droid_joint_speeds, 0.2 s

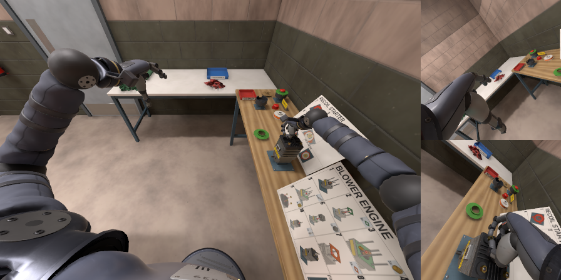R joints 72 28 -75 56 59 -52 24, 744 -215 1033, 0 0 -100, 99 13 0, 0, tips 13 36 107, 23 54 109, 6 45 69, -10 42 61, -22 41 55. L joints 37 66 -3 128 57 -77 33, 518 330 1326, 47 -5 -88, -88 8 -47, 96, tips 15 13 123, 24 -106 124, 6 -106 126, -10 -40 66, -22 -39 60. Torso joints 843. Base. Camera 127 22 1555, 66 19 -72, 27 -96 0

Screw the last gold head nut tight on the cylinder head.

[0.00, 0.00, 0.00, 0.01, 0.00, 0.00, 0.01, 1.00, 0.006, -0.001, -0.005, -0.012, 0.003, 0.000, 0.000, 0.000, 0.000, 0.000, 0.000, 0.000, 0.001, -0.001, 0.008, -0.01, 0.00, 0.01, 0.00, 0.00, 0.00, 0.00, 0.00, 0.000, 0.000, 0.000, 0.000, 0.000, 0.000, 0.000, 0.000, 0.000, 0.000, 0.000, 0.000, 0.000, 0.000, 0.000, 0.000, 0.000, 0.000, 0.00]
